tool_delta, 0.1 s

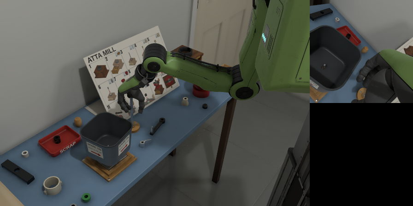R -60 670 837, 16 99 -5, -89 17 43, 34, tips 15 22 124, 23 72 125, 6 71 125, -10 40 66. Base. Camera 861, 1 61 79, 100 -2 0

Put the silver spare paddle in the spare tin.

R478495537486502496501t500500500i501500500m500500500r500500500
